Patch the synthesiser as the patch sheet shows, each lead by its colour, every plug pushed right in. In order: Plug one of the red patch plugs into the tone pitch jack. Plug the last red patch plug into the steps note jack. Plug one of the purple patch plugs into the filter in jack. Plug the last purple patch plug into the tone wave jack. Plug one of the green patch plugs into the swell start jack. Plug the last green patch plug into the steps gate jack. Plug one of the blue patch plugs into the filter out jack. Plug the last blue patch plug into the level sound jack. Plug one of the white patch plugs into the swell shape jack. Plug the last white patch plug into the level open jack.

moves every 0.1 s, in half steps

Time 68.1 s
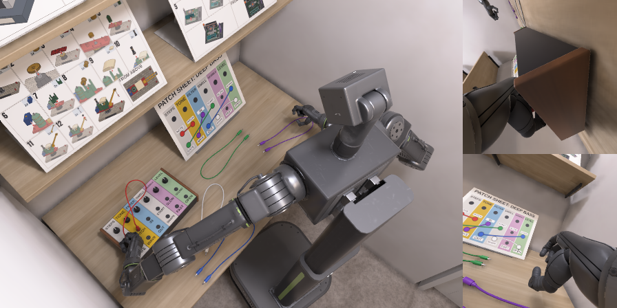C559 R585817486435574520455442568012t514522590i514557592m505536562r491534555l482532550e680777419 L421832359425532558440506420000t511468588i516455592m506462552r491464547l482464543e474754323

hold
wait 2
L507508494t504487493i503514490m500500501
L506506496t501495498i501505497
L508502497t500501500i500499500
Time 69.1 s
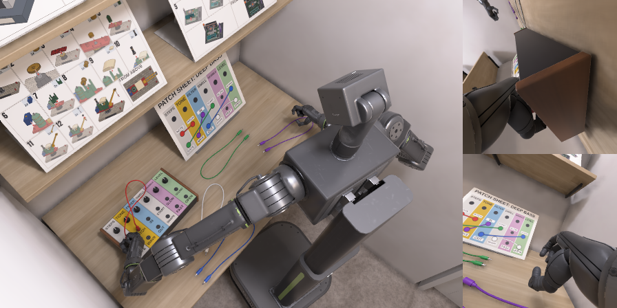C559 R584817486435574520455442568012t514522590i514557592m505536562r491534555l482532550e680777419 L422833359426533558440506420002t510471590i515453593m506462552r491464547l482464543e474752322

Lt503510501i499489498m500501504r500502503l500502502
L509494495t504511501i499490499m500502507r500502506l501502505
L512494492t503506501i499495500m500500505r500501503l500501503
L519490486t502499501i500500501m500500505
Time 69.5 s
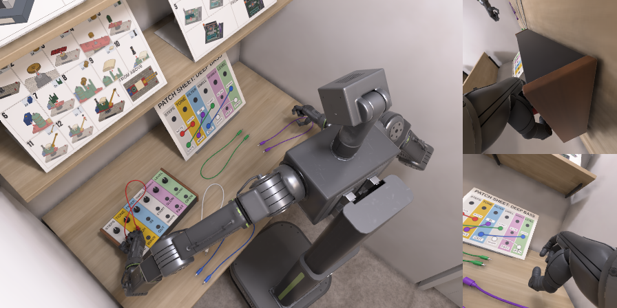C559 R584817486435574520455442568012t514522590i514557592m505536562r491534555l482532550e680777419 L423832358426533558440506420017t514482590i514442591m506463558r492465552l482467547e474751321

L526482481t500496500m500500504r500500502l500500501
L534462476r500500502
L538440473
L541416470t500499500r500500502l500500501
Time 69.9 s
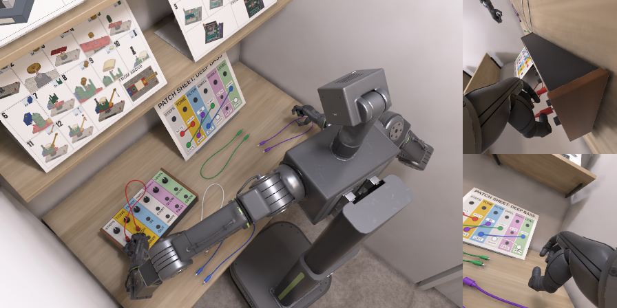C559 R584817486435574520455442568012t514522590i514557592m505536562r491534555l482532550e680777419 L428827355426533558440506420013t514478590i514443592m506463562r492465553l482467548e473743317

L543404471l500500501
L537410475l500500501
L529428482r500501501l500500501
L517454490
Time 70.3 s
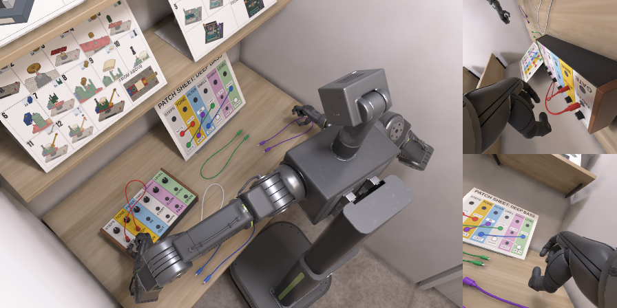C559 R584817486435574520455442568012t514522590i514557592m505536562r491534555l482532550e680777419 L434813350425533558440506420012t514478591i514444592m506463562r492466555l482467549e474727311

L509478495
Ll501500501
hold
hold
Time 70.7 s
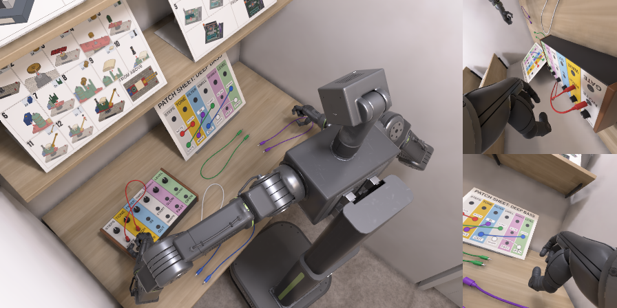C559 R584817486435574520455442568012t514522590i514557592m505536562r491534555l482532550e680777419 L435810350426533558440506420012t514478591i514444592m506463562r492466555l482467550e474725310

L498510504499502502500
L493522506
L485544511495500502500
L478560515492500503500
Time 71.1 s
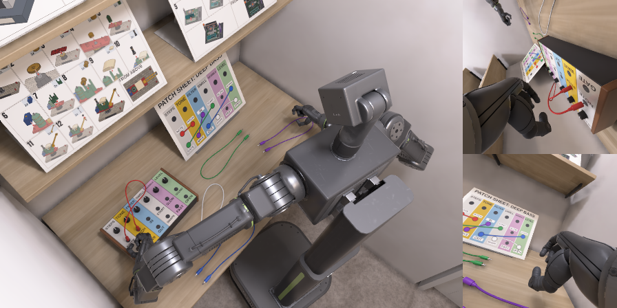C559 R584817486435574520455442568012t514522590i514557592m505536562r491534555l482532550e680777419 L434813350426532559439505421012t514478591i514444592m506463562r492466555l482467550e474728311

L475566518492500503500
L475564518492500503500
L477548518
L478530517
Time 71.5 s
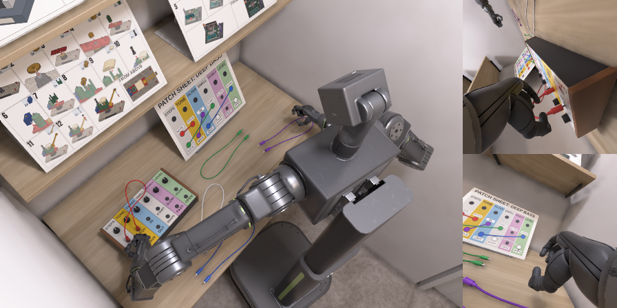C559 R584817486435574520455442568012t514522590i514557592m505536562r491534555l482532550e680777419 L429824353426534558439501421012t514478591i514444592m506463562r492466555l482467550e473738315

L480516515
L480508515
L480506515
L482506516
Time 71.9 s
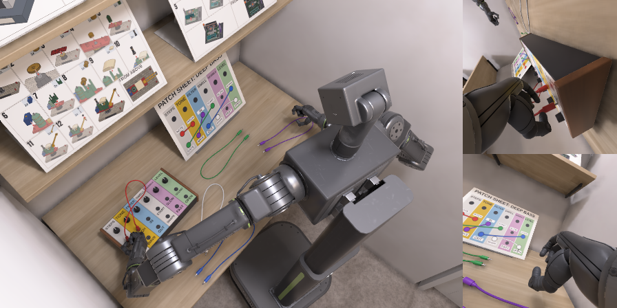C559 R584817486435574520455442568012t514522590i514557592m505536562r491534555l482532550e680777419 L425826356426534558439501421012t514478591i514444592m506463562r492466555l482467550e473742317

L486504513
L490502509
hold
L499500502
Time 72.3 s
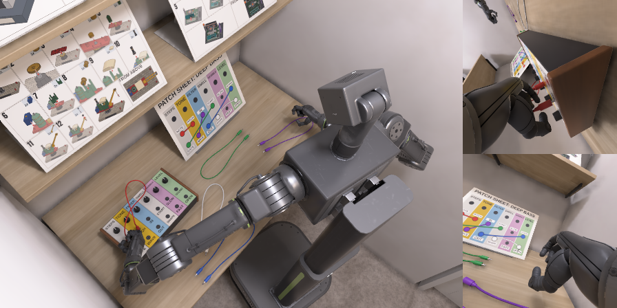C559 R584817486435574520455442568012t514522590i514557592m505536562r491534555l482532550e680777419 L423827357425534557439500421012t514478591i514444592m506463562r492466555l482467550e473744318

hold
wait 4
L504498502
hold
hold
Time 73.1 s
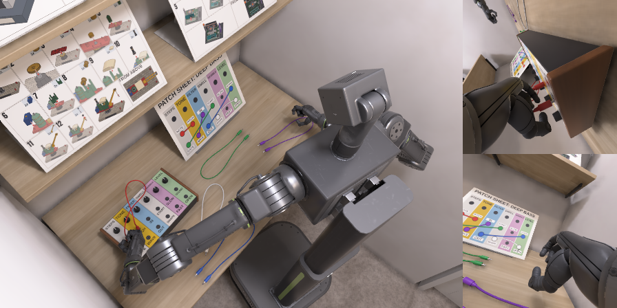C559 R584817486435574520455442568012t514522590i514557592m505536562r491534555l482532550e680777419 L423827358425534557439500421012t514478591i514444592m506463562r492466555l482467550e473744318

hold
Lt500497500i500503500
Lt501495500i501505500
hold
Li501505500
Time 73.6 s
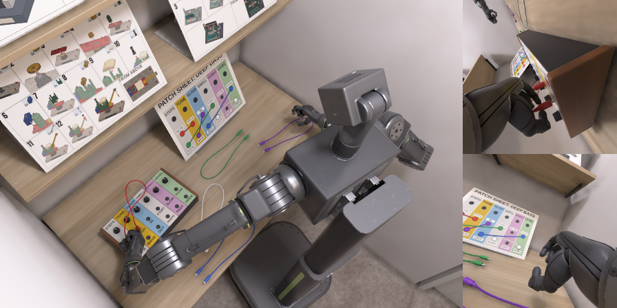C559 R584817486435574520455442568012t514522590i514557592m505536562r491534555l482532550e680777419 L423827358425534557439500421006t515474591i515448592m506463562r492466555l482467550e473744318

Li500505500
Lt500499500i500505500
Lt500498500i500501500
Lt500495497i501506496m500500499r500500499l500500499
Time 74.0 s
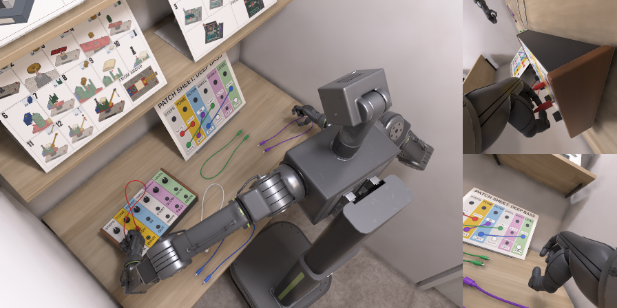C559 R584817486435574520455442568012t514522590i514557592m505536562r491534555l482532550e680777419 L423827358425534557439500421003t515473591i515451592m506463562r492466555l482467550e473744318

Lt501487492i503513491m500500497r500500498l500500498
Lt502482488i504518487r500500497
Lm500500497l500500498
Lt502481489i504518488m500500497r500500498l501500498
Lr500500498
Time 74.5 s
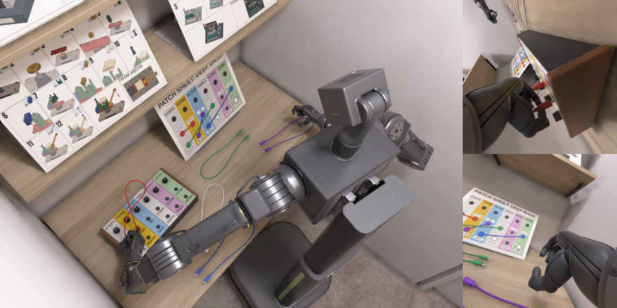C559 R584817486435574520455442568012t514522590i514557592m505536562r491534555l482532550e680777419 L423827358425534557439500421000t515471590i516453591m506463558r492466553l482467547e473744318

Lm500500497r500500498l501500498
Lt503482488r500500498l500500498
hold
Lm500500498r500500498l500500498
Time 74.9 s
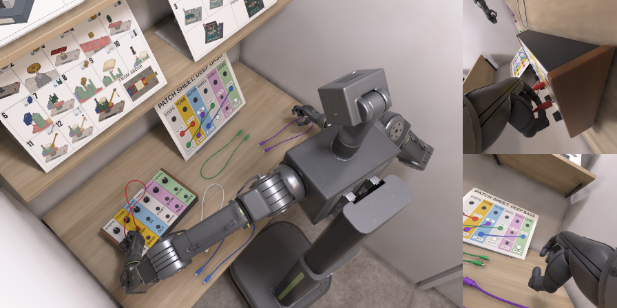C559 R584817486435574520455442568012t514522590i514557592m505536562r491534555l482532550e680777419 L423827358425534557439500421000t515471590i516453591m506463555r492467550l482467545e473744318

hold
L501500498
L501502498m500499498r500499499l500499499
L501504498
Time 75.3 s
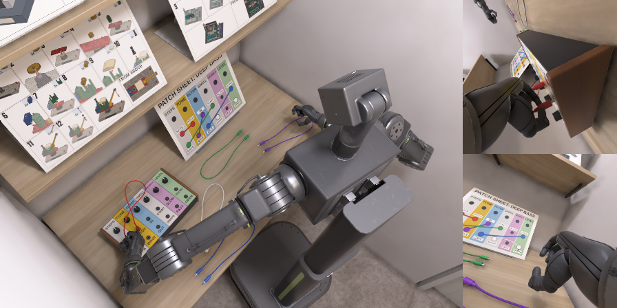C559 R584817486435574520455442568012t514522590i514557592m505536562r491534555l482532550e680777419 L423827358425534557439500421000t515471590i515453591m506462553r492466549l482466544e473744318

L499506497
L497508497
L495510496r500499499l500499499
L495512496
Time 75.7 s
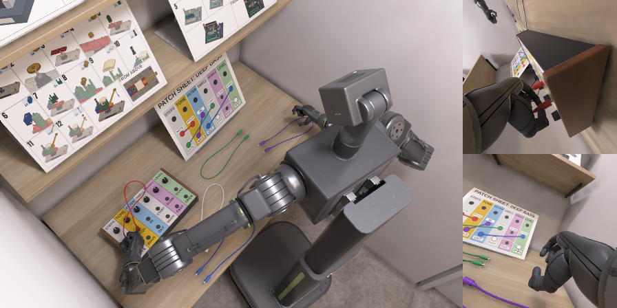C559 R585817486435574520455442568012t514522590i514557592m505536562r491534555l482532550e680777419 L423828358425534558439501421000t515470590i515453591m506462552r492465548l482465543e473745318

L495516496
L497518497
L497522497t503483490i504519487r499499499
L497524497
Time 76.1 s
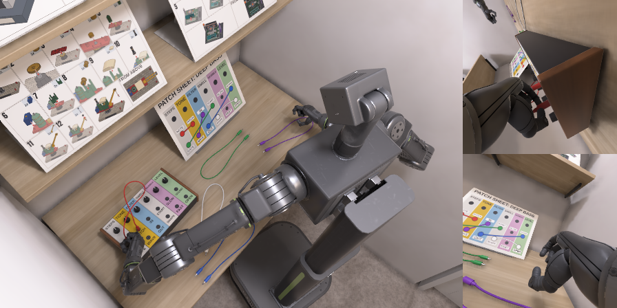C559 R585817486435574520455442568012t514522590i514557592m505536562r491534555l482532550e680777419 L423829357426534558439501421000t514470589i515452591m506462552r492465547l482465542e473747319

L497522497
L497522497
hold
hold
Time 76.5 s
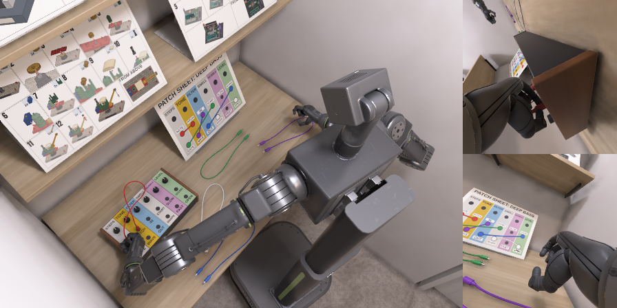C559 R585817486435573520455442568012t514522590i514557592m505536562r491534555l482532550e680777419 L423830357425533558439501421000t511470589i515452592m506462552r491464547l482465542e474749320

hold
hold
Lt503491496i502511494
L496510498t501500500i500501500
L498506499t500501500i499500500
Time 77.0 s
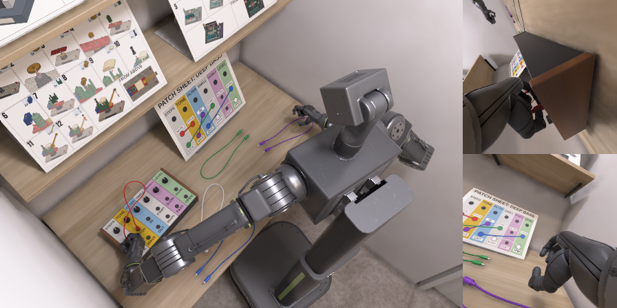C559 R585817486435574520455442568012t514522590i514557592m505536562r491534555l482532550e680777419 L423831357426534557439501421002t510470589i517451593m506462552r491464547l482465542e474749320

L499498502t501502500i498499499
L501490503t500502500i499499499
L503488503t500503500i500498499
L506490502t501508501i499493499m500501504r500501503l500501503
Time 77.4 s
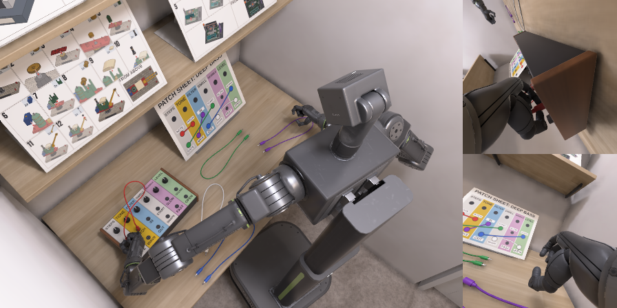C559 R584817486435574520455442568012t514522590i514557592m505536562r491534555l482532550e680777419 L423831358425534557439500421006t511473589i515449592m506462552r491464547l482465542e473748319

L507492499t503509502m500502506l500501502
L509494495t503505501i499495500m500502506r500502506l501502505
L510492491t503500501i500499500m499500505r500500504l500501502
L517490486t501498500m499500504r500500502l501502503
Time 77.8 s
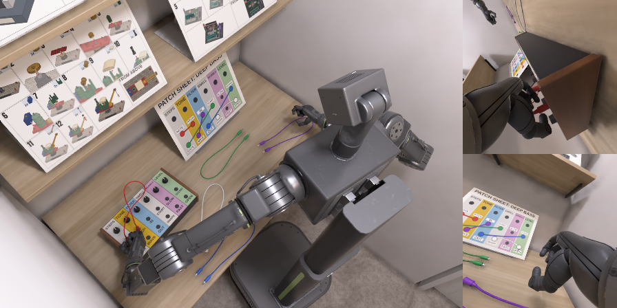C559 R584817486435574520455442568012t514522590i514557592m505536562r491534555l482532550e680777419 L424829357425534557439500421013t514479590i514443591m505464559r491466552l482467547e473746318

L526482481r500500502l501501502
L534464476m500500502l501501502
L538440473
L541416470r500500502l500500501
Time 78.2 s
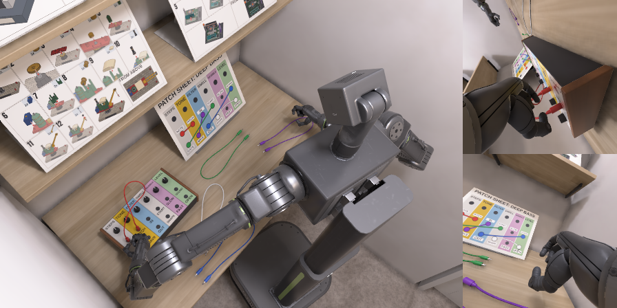C559 R584817486435574520455442568012t514522590i514557592m505536562r491534555l482532550e680777419 L429823353425534557439500420012t514478590i514443591m505464562r491466554l482468549e473739315

L541402470
L537410475l500500501
L528428480
L518456488
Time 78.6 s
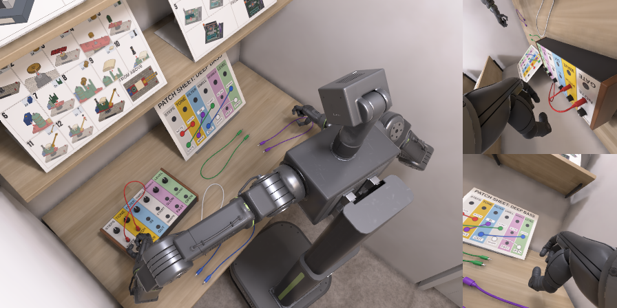C559 R584817486435574520455442568012t514522590i514557592m505536562r491534555l482532550e680777419 L435810349425534557440500420012t514478590i514443591m505464562r491466555l482468550e474723310

hold
hold
hold
hold
L511492511496498494500
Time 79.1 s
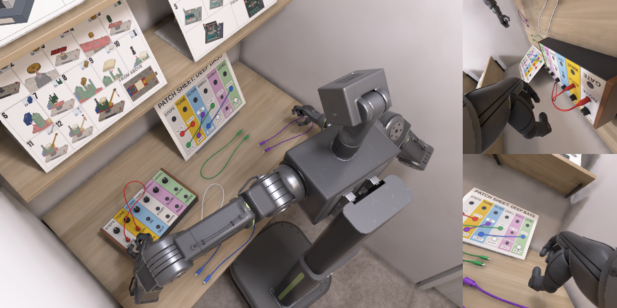C559 R584817486435574520455442568012t514522590i514557592m505536562r491534555l482532550e680777419 L435808348425534557439500421012t514478590i514443591m505464562r491466555l482468550e475721310

L519482526493496486500
L537466551486492472500
L554454573478490460500
L569440593475490448500
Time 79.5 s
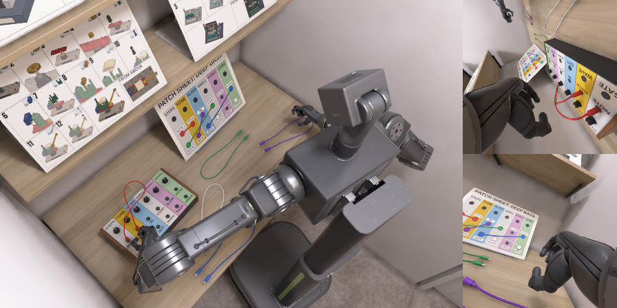C559 R584817486435574520455442568012t514522590i514557592m505536562r491534555l482532550e680777419 L440805355428547551443502418012t514478590i514443591m505464562r491466555l482468550e476711309

L579432606471488440500
L585430612471488435500
L586434613473490436500
L587446616476492440500
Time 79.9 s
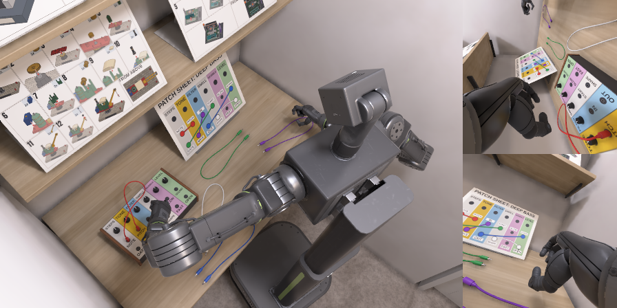C559 R584817486435574520455442568012t514522590i514557592m505536562r491534555l482532550e680777419 L451796370443573539450507414012t514478590i514443591m505464562r491466555l482468550e481695310

L589460617480494446500
L590476619485494454500
L594492621490494463500
L596500622492496468500
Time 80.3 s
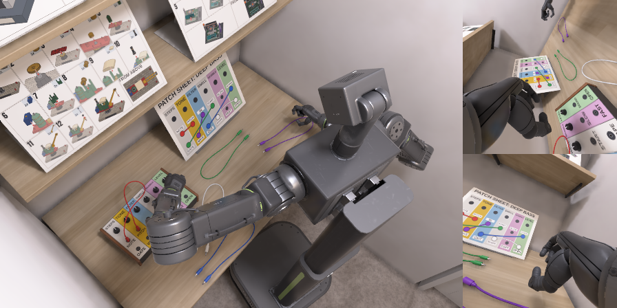C559 R584817486435574520455442568012t514522590i514557592m505536562r491534555l482532550e680777419 L468791391468591526457511410012t514478590i514443591m505464562r491466555l482468550e478695314

L598504622492498473500
L597504624494500473500
L595504628495498476500
L593506627495498476500
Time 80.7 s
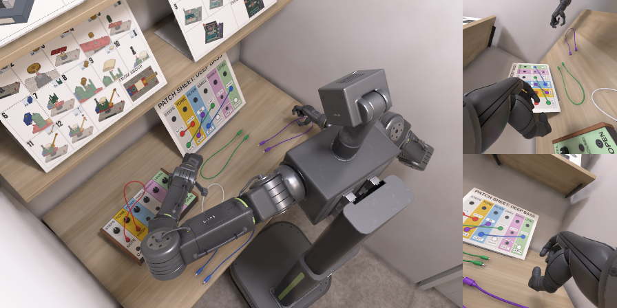C559 R584817486435574520455442568012t514522590i514557592m505536562r491534555l482532550e680777419 L482792408481596522460513409012t514478590i514443591m505464562r491466555l482468550e471723315

L592506626495496476500
L592506624494496473500
L596506622494498473500
L596506622496498474500
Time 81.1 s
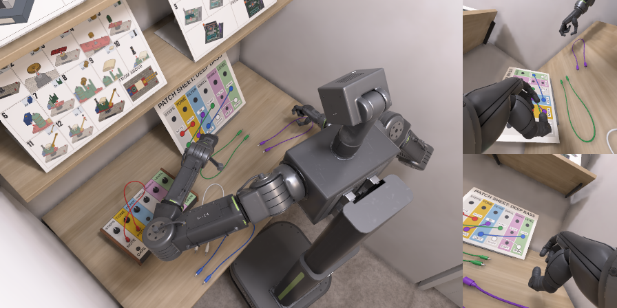C559 R584817486435574520455442568012t514522590i514557592m505536562r491534555l482532550e680777419 L499794432497598518464515408012t514478590i514443591m505464562r491466555l482468550e468749333

L596508622496498474500
L596508622496498474500
L596508622496498474500
L594508621496498474500
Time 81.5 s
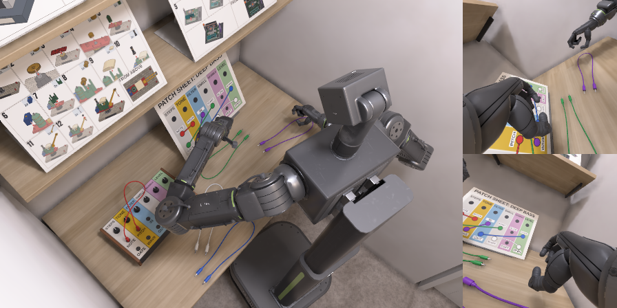C559 R584817486435574520455442568012t514522590i514557592m505536562r491534555l482532550e680777419 L515795452511598515467518407012t514478590i514443591m505464562r491466555l482468550e473765356

L594510621498498475500
L588510614497498477500
L580510602498498480500
L564506580499498482500
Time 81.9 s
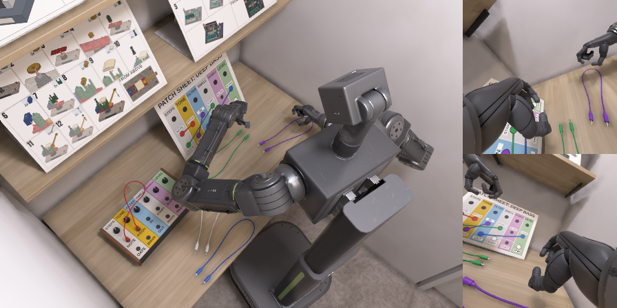C559 R585817487435574520455442568012t514522590i514557592m505536562r491534555l482532550e680777419 L530797472524596512470519406012t514478590i514443591m505464562r491466555l482468550e483772377

L545506556501498487500
L525502533
L510502513
L502502501501500498500
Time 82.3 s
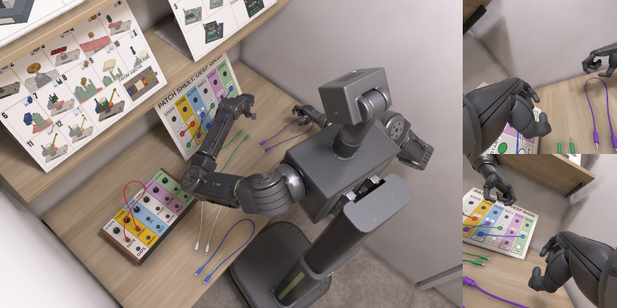C559 R585817487435574520455442568012t514522590i514557592m505536562r491534555l482532550e680777419 L536797480530595512472520406012t514478590i514443591m505464562r491466555l482468550e488774385

L499502497
hold
hold
B499504500
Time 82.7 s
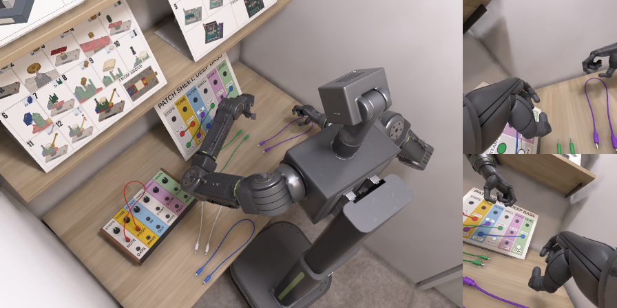C559 R585817486435574520455442568012t514522590i514557592m505536562r491534555l482532550e680777419 L536798480530595512472521406012t514478590i514443591m505464562r491466555l482468550e488774385

B496515500
L496498494 B492529500
B489542500
B486551500
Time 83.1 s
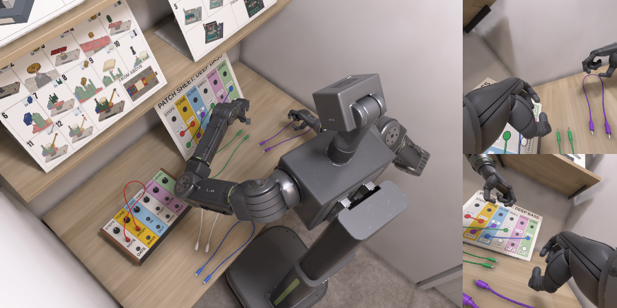C559 R578817478435573520455442568012t514522590i514557592m505536562r491534555l482532550e672777410 L529798472530595511472520406012t514478590i514443591m505464562r491466555l482468550e480774375

B485555499
B486552499
B489543500
B492531500
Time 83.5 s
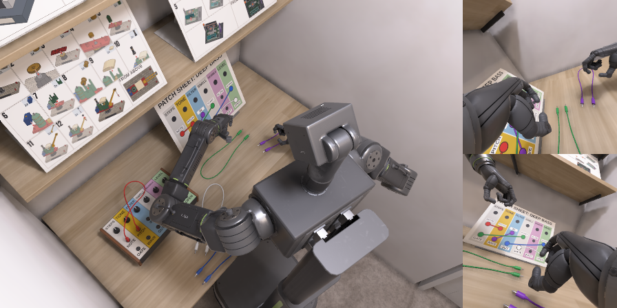C559 R561816460436574520455442568012t514522590i514557592m505536562r491534555l482532550e658777394 L513797453531594512472521406012t514478590i514443591m505464562r491466555l482468550e466774359

B496516500
hold
hold
hold
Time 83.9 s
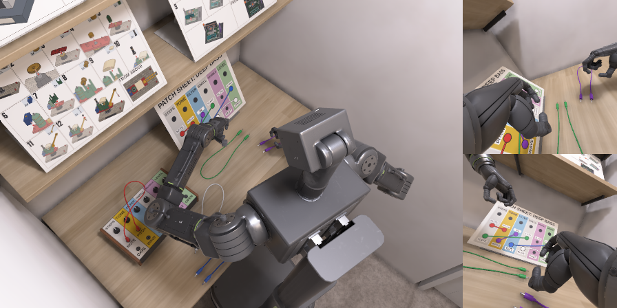C559 R560817458435574520455442568012t514522590i514557592m505536562r491534555l482532550e655777391 L511798451530595512472521406012t514478590i514443591m505464562r491466555l482468550e463774356

hold
hold
hold
hold
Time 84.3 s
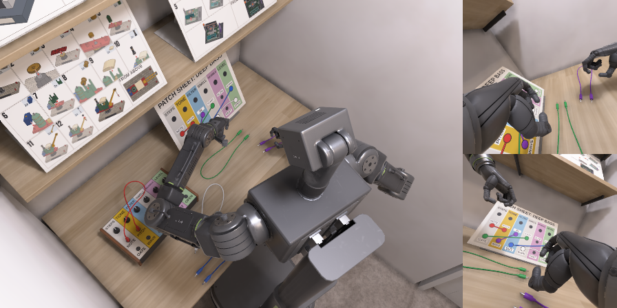C559 R559817458435574520455442568012t514522590i514557592m505536562r491534555l482532550e655777390 L510797451530595512472521406012t514478590i514443591m505464562r491466555l482468550e463774356

hold
R506500502493500495500
R508502506485500489500
R516504513473500477500
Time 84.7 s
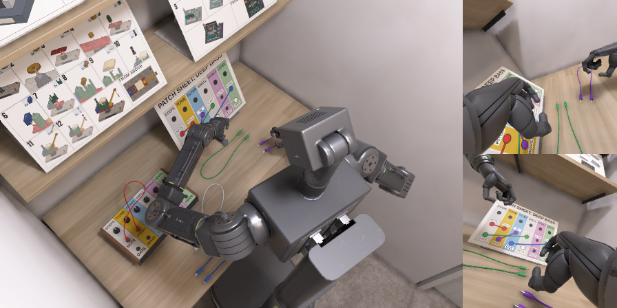C559 R560817458437576518454445570012t514522590i514557592m505536562r491534555l482532550e656776392 L511798451530595512472521406012t514478590i514443591m505464562r491466555l482468550e463774356

R524508521461500468500
R530520526451500462500
R535534530446500457500
R534554532449500461500
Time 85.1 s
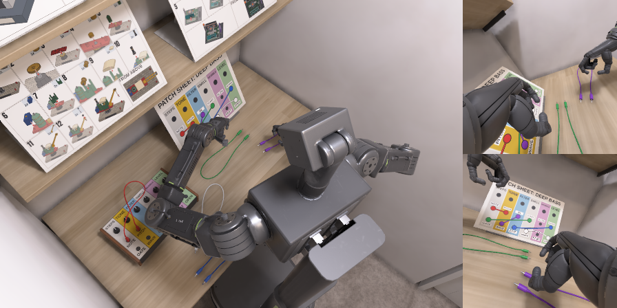C559 R564821462452588497446474580012t514522590i514557592m505536562r491534555l482532550e660764411 L511798451530595512472521406012t514478590i514443591m505464562r491466555l482468550e463774356

R528566532455500468500
R518574529467500481500
R507572525478500495500
R499560517488500503500
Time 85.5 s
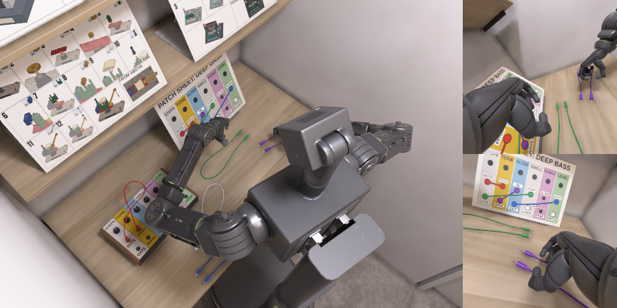C559 R568833466464591477444499583012t514522590i514557592m505536562r491534555l482532550e655758425 L511798451530595512472521406012t514478590i514443591m505464562r491466555l482468550e463774356

R496544509
R496526505497500503500
hold
hold
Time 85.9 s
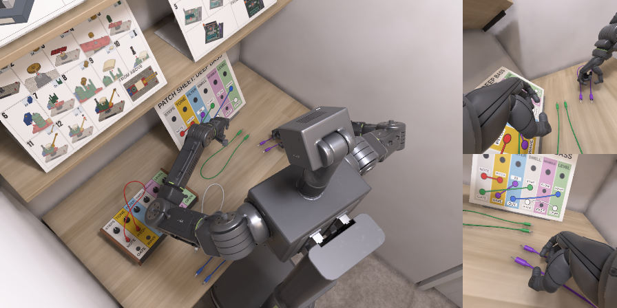C559 R568839468462589474444500583012t514522590i514557592m505536562r491534555l482532550e651760427 L511798451530595512472521406012t514478590i514443591m505464562r491466555l482468550e463774356

hold
hold
hold
R492504494502502501500
R482512490
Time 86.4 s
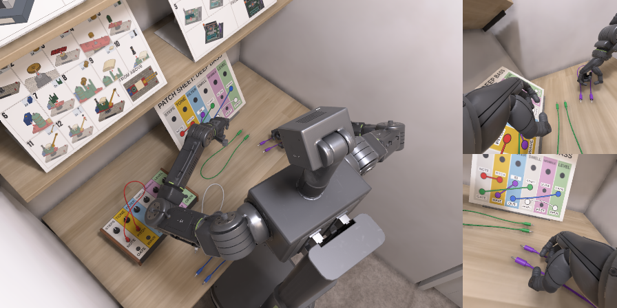C559 R567840467462589474444500583012t514522590i514557592m505536562r491534555l482532550e651761427 L511798451530595512472521406012t514478590i514443591m505464562r491466555l482468550e463774356

R469524487502504501500
R460534483
R463538484
R472538488500502500500
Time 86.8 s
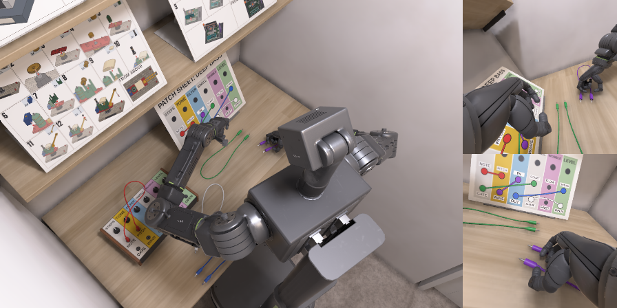C559 R562844466461589475445500584012t514522590i514557592m505536562r491534555l482532550e647768424 L511798451530595512472521406012t514478590i514443591m505464562r491466555l482468550e463774356

R485530494
R493522495
R499512497
hold
